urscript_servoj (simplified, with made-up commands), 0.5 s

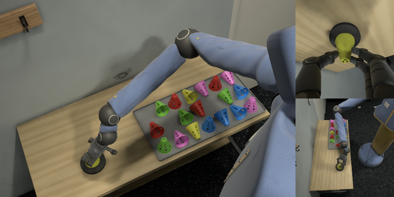R joints 67 20 -101 88 -44 -42 39, 822 66 94, 47 14 -87, -24 97 3, 32, tips 0 -28 177, 15 28 178, -15 23 178. Torso joints 892. Base. Camera 56 487 1570, 39 -45 -80, -82 -57 -8
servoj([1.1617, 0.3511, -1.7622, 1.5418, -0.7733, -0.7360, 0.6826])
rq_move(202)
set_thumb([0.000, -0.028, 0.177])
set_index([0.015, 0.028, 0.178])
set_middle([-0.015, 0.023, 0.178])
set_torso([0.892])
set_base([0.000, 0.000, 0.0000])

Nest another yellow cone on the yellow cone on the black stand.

servoj([1.1610, 0.3515, -1.7626, 1.5431, -0.7740, -0.7362, 0.6831])
rq_move(180)
set_thumb([0.000, -0.037, 0.177])
set_index([0.015, 0.035, 0.178])
set_middle([-0.015, 0.033, 0.178])
